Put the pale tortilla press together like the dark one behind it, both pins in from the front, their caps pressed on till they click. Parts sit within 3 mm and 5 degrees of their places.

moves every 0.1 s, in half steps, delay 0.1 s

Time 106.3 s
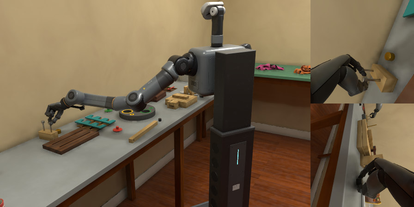C518 R589670816464573558408481467003t515533623i525561624m506544566r487541558e587593739 L345647640450580466573517434006t516470623i525440624m506456564r487458557e471614615

Rt500499500i500501500
Rt500499500i500502500
Rt500498500i500503500
Rt501495500i501506500m500500501r500500501
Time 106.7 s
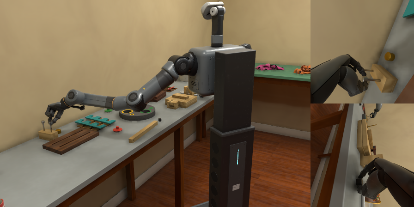C518 R589670816464573558408481467006t515531623i525563624m506544568r487541559e587593739 L345647641450580466573517434007t517470623i525440624m506455564r486458557e471614615

Rt501494500i500507500m500500504r500499504
Ri501508501m500500505r500499505
Rt502495501i500504501m500500505r500500505
Rt503495501i500500501
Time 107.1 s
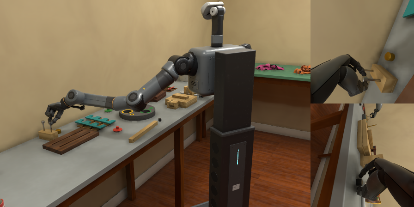C518 R589670816464573558408481467013t515527622i526569624m506544571r487540563e587593739 L345647641450580466573517434007t517470623i525440624m506455564r486458557e471614615

Rt503495502i500498500m500500502r500500502
Rt503494502
R503502499m500500501r500500501
R504504498t503494501e501492503
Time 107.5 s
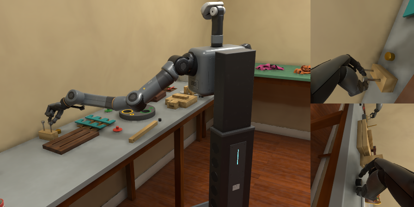C518 R589670816464573558408481467015t516526623i526569625m506544574r487540566e587593738 L345647640450580466573517434007t517470623i525440624m506455564r486458557e471614615

R504504498e501492503
Rt504495501e502494504
hold
hold
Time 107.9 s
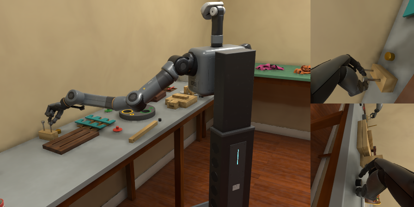C518 R589670816464573558408481467016t516524624i526569625m506544575r487540567e587591739 L345647640451580466573517434007t517470623i525440624m506455564r486458557e471614615

Rt504495500
Rt502505500i500495500 L502498501
Rt501506500
Rt501505500i500495500
Rt501506500i499494500
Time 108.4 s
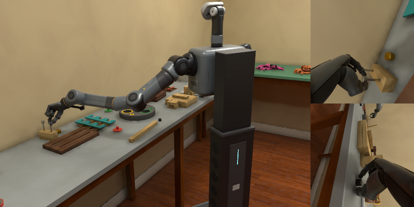C518 R590670816465573558407481467013t515525624i525566625m506544575r487540567e587591739 L345647640450580466573517434007t517470623i525440624m506455564r486458557e471614615

Rt502506500
Rt502506500i500494500
Rt502502499i500497499 L501500498
Rt502507498i500493497m500500499r500500499
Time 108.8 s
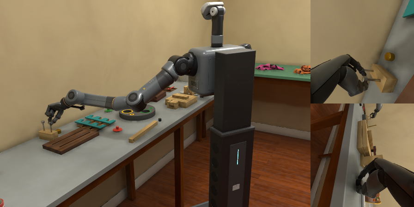C518 R590670816464573558407481467007t516530624i525562626m506544575r487540567e587591739 L345647640450580466573517434007t517470623i525440624m506455564r486458557e471614615

Rt502511497i499489496m500500497r500500497 L501498503
Rt502513496i499487495
Rm500500497r500500497
Rm500500497r500500497
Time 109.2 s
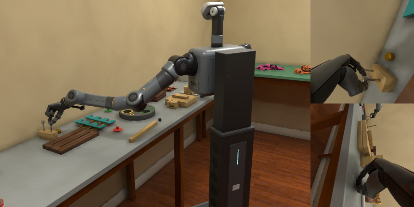C518 R589670816464573558408481467005t515531623i525561625m506544572r487540564e587591739 L345647640450580466573517434007t517470623i525440624m506455564r486458557e471614615

Ri499488496m500500497r500500497
hold
Rt503511497m500500497r500500497
hold
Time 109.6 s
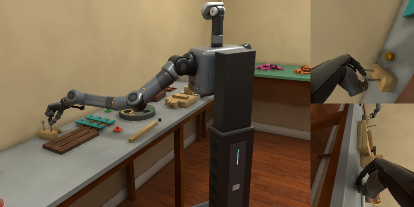C518 R589670816464573558408481467004t515532623i525561625m506544569r487540561e587591739 L345647640450580466573517434007t517471623i525440624m506455564r486458557e471614615

hold
Rm500500497r500501498
hold
hold
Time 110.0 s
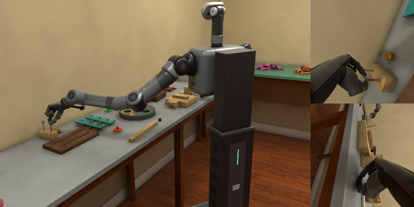C518 R589670816464573558408481467004t515532623i525561625m506544566r487541558e587591739 L345647640450580466573517434007t517470623i525440624m506455564r486458557e471614615

R502480501m500501498r500501499e495480504 L502476501
R504456505e490460505 L502450501
R511430516e497446515 L508434503501500498500
R520420527t503507498i499491497r500501499e503450514 L520432506502498497500
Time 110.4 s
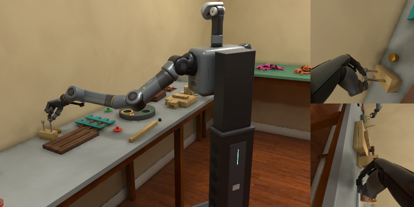C518 R590664816464573558407481467005t515532623i525561625m506545563r487542557e586587740 L345641641450580466573517434007t517470623i525440624m506455564r486458557e470613613

R526416538t503506499i500492498r500501500e514458519 L549444517503498492500
R531422544500500500500t502504499i499494498m500500502r500500501 L576458530504498486500
R534426548r500499502 L589466536504496483500
R532430547m500500503r500499502 L589466536504496483500
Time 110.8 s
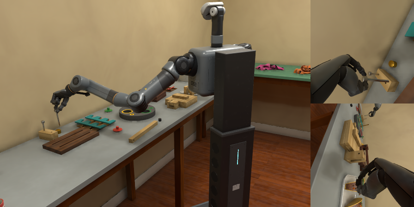C518 R596646825465573558407481468006t516530623i525561625m506545564r486542557e589578744 L357630645457584467575514436007t517470623i525440624m506455564r486458557e473613608

R526444541t502506499 L590468534506496483500
R519458529 L587470532506496483500
R510478514 L571476527504498486500
L549482520502498489500
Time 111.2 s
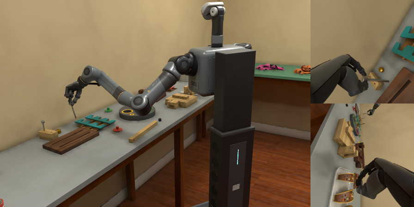C518 R601635832465574558407481467007t516530623i525560625m506545566r487542559e595574748 L376623653467589469578507438007t517470623i525440624m506455564r486458557e477616604

L527492510
L509498504500500496500
hold
R500500500
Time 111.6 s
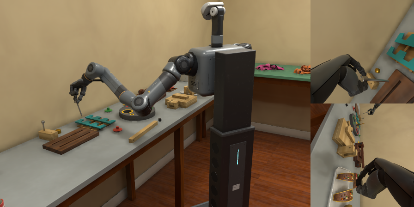C518 R601635832465574558407481468007t516530623i525560625m506545566r487542559e596574748 L382621655471591470578505438007t517470623i525440624m506455564r486458557e478617604

L500500500
hold
hold
R502500501e493530493
Re486558484
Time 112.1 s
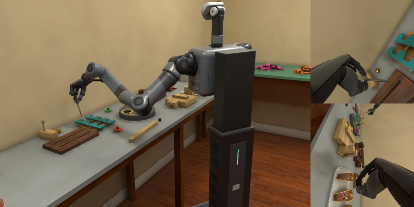C518 R601635832464573558407481468007t516530623i525560625m506545566r487542559e596574748 L381621655471591470578505438007t517470623i525440624m506455564r486458557e477617604

Rt501507499m500499500r500500501e489566481
R500500500502500501500t501508498i500493498r500501500e496562483
Rt501509498i500492498m500500499r500501499e502564482
Rt501510497i499491497m500501498r500501498e507566481
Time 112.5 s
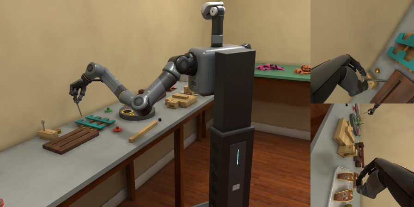C518 R601635832465574558407481467006t515530623i525561625m506544566r487542559e594586745 L381622655471591470578505438007t517470623i525440624m506455564r486458557e477616604

R500500500501502503500t502511497i499489496e513566480
Rt502512497i499488496m500500498e519562481
R502500501t503511497r500500499e528560482
Re534558481
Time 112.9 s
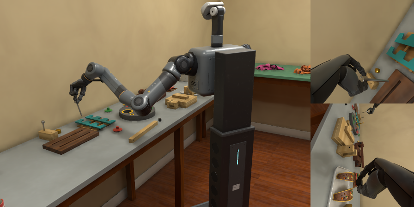C518 R601635832465574558407481468005t514531623i525560625m506545564r486543557e596600741 L381622655471591470578505438007t517470623i525440624m506455564r486458557e477616604

R504500500e541558481
Re545554481
R502498501e551550483
Re559546483
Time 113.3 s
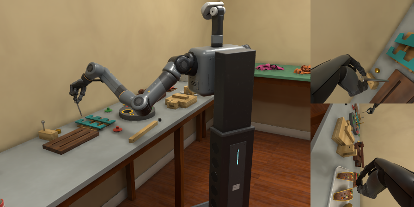C518 R601635832465574558407481468005t514531623i525560625m506545564r486543556e605612737 L381622655471591470578505438007t517470623i525440624m506455564r486458557e477616604

R502498501e564540482
R503498499502500504500e570534483
Re556524486
hold
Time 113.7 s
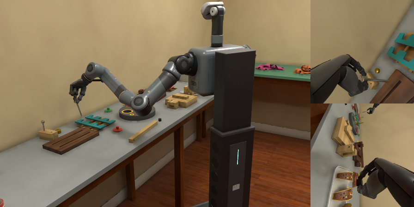C518 R601635832465574558407481468005t514531623i525560625m506545564r486543556e618621733 L381621655471591470578505438007t517470623i525440624m506455564r486458557e477616604

R500500500t504507498i499492497
Rt504504499i500495498
Rm500500501r500499501
R502496501t502506499m500500502r500499502
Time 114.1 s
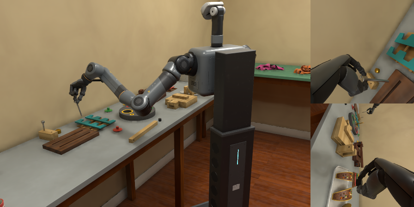C518 R601635832464573558407481467006t516530623i525560625m506545564r486543556e622622732 L381622655471591470578505438007t517470623i525440624m506455564r486458557e477616604

R502476501
R502452501
R500442500
R500446500
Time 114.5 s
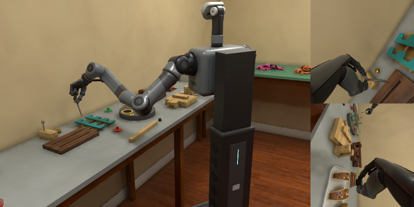C518 R601629833464573558407481467006t516530623i525561625m506545565r487542558e622621733 L381621655471591470578505438007t517470623i525440624m506455564r486458557e477616604

R501466498
R500486500
hold
hold
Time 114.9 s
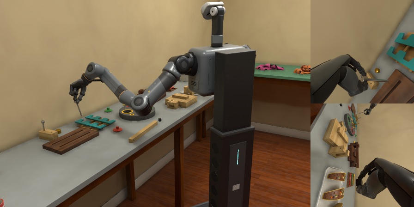C518 R601623832464573558407481468006t516530623i525561625m506545565r487542558e622619735 L381622654471591470578505438007t517470623i525440624m506455564r486458557e477616604

hold
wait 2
R501502498
hold
hold
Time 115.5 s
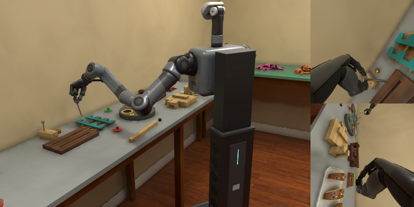C518 R601623832464573558407481468006t516530623i525561625m506545565r487542558e622619735 L381621655471591470578505438007t517470623i525440624m506455564r486458557e477616604

hold
B500500501
B500500505
B500500510
B500500517
R498498499 B500500522
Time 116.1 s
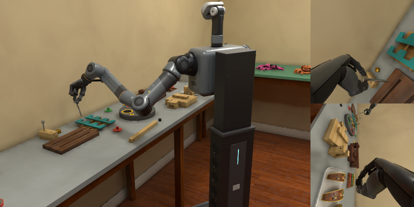C518 R599623832464573558408481466006t516530623i525561625m506545565r487542558e620619735 L381621652471591469579505439007t517470623i525440624m506455564r486458557e478616603

R496498500 L499500497 B500500528
B500500533
B500500538
Rt500506499i500495499m500500501r500500501 L501500498 B500500542
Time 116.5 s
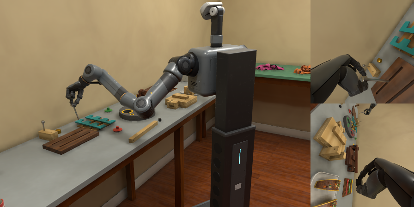C518 R583623833459573555411481459006t516530623i525561625m506545565r487542558e613619738 L381621636474591467584505445007t517470623i525440624m506455564r486458557e481616595

B500500546
B500500551
R498500499 L499498497 B500500556
B500500560
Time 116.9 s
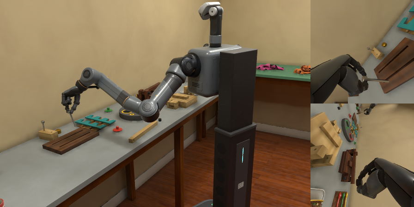C518 R557623831452573549417481447006t515531623i525561625m506545566r487542559e599619741 L384622608478591464590505457007t517470623i525440624m506455564r486458557e489616581

B500500564
L501500498 B500500568
B500500571
B500500574
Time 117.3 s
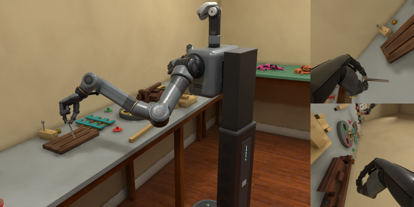C518 R521623822444573539429481433006t515531623i525561625m506545566r487542559e580619742 L393621570486591461597505475007t517470623i525440624m506455564r486458557e501616563

B500500577
B500500581
B500500583
R499498497 B500500584
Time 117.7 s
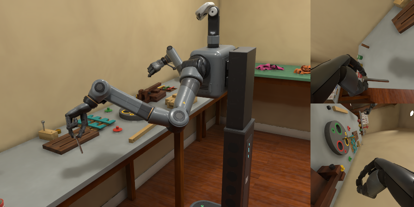C518 R481623803436573525446481418006t515531623i525561625m506545566r487542559e557619738 L414621528495591458600505498007t517470623i525440624m506455564r486458557e521616546

B500500585
L503498499 B500500587
R502500501 B500500587
B500500588
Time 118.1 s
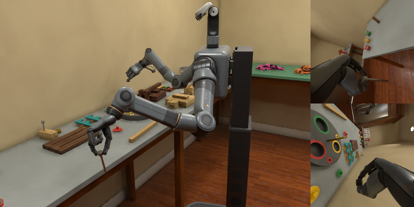C518 R443623771432573508468481407006t515531623i525561625m506545566r487542559e533619727 L448622489506591459597505523007t517470623i525440624m506455564r486458557e547616533

L502500501500498500500 B500500588
Rt503505499i500494498 B500500587
B500500587
B500500586
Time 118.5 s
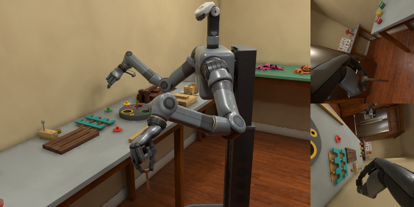C518 R414623730433573490493481402006t515531623i525561625m506545566r487542559e512619711 L492622458517591462588504548007t517470623i525440624m506455564r486458557e576616527

B500500584
B500500582
L500498500 B500500580
B500500578
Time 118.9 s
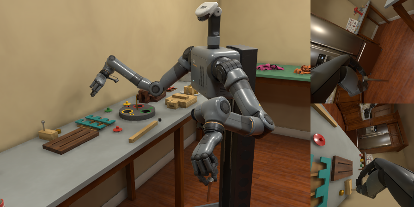C518 R397623684437573474518481404006t516530624i525561625m506545566r487542559e497619690 L541622441526591467573504569007t517470623i525440624m506455564r486458557e604616528

B500500575
B500500571
B500500567
R501500503 L499498502 B500500564
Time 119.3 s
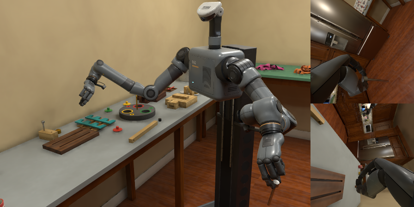C518 R392623640445573460539481410006t516530624i525561625m506545566r487542559e488619669 L587622436532591474555504583007t517470623i525440624m506455564r486458557e629616535

B500500561
Rt500506499 B500500557
B500500552
L499500502 B500500546
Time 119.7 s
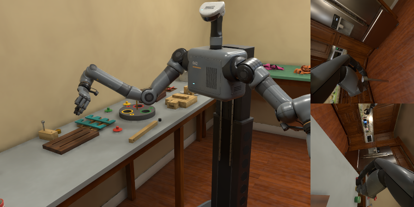C518 R396623605453573451555481419006t516530624i525561625m506545566r487542559e484620650 L624621439537591480539504592007t517470623i525440624m506455564r486458557e648616545

B500500542
R498500503 L497498501 B500500537
B500500532
B500500526
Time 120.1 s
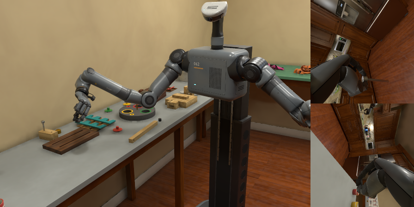C518 R402623581460573445565481427006t514531624i525561625m506545566r487542559e483619637 L650622446539591485527505596007t517470623i525440624m506455564r486458557e659616554

L499500502500502500500 B500500521
R499500502 L497498501 B500500516
R500500504 L497498501 B500500511
hold
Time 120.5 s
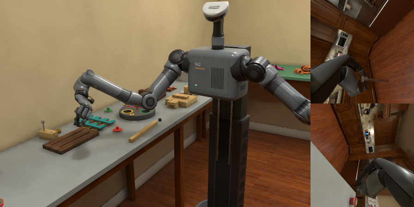C518 R406623569464573442570481431006t514531624i525561625m506545566r487542559e484619630 L663622451540591487521505598007t517470623i525440624m506455564r486458557e665616559

R499500502 B497500501
Rt503506499 B489500500
B479500499
B469500499
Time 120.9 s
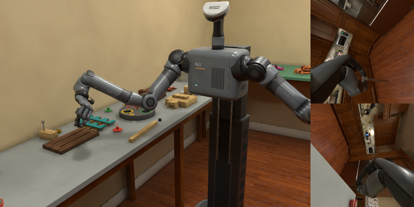C518 R407624568464573442571481432006t515531624i525561625m506545566r487542559e485619631 L665622452540591488520504598007t517470623i525440624m506455564r486458557e667616561

Rt502506498 B460500499
B452500500
Rt501506498 B445500500
B440500499
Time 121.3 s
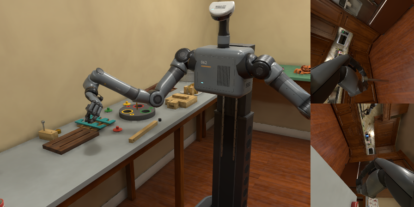C518 R418623581464573442571481432006t516531624i525561625m506545566r487542559e496619644 L675622466540591488520504598007t517470623i525440624m506455564r486458557e677616574

B435500499
B433500499
B432500499
B433500499
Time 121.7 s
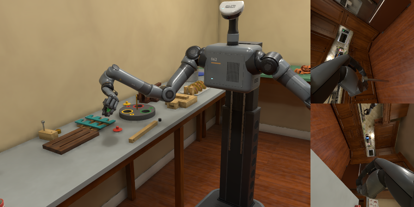C518 R436623603464573442571481432006t515531623i525561625m506545566r487542559e513619665 L693622487540591488520504598007t517470623i525440624m506455564r486458557e695616595

L498500499 B434500499
B437500499
B443500500
B449500500
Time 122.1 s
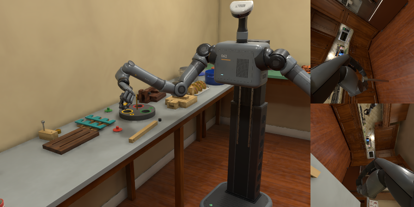C518 R454623626464573442570481432006t515531623i525561625m506545566r487542559e532619687 L711621509540591487521505598007t517470623i525440624m506455564r486458557e713616617

B456500500
B464500499
B473500499
B484500500
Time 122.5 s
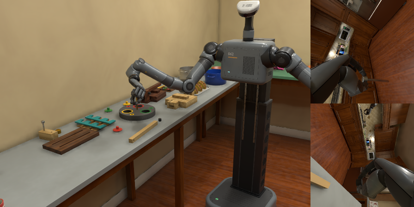C518 R467623641464573442570481432006t515531623i525561625m506545566r487542559e545620702 L724621524540591487521505598007t517470623i525440624m506455564r486458557e726616632

B494500499
B499500494
B500500482
B500500467
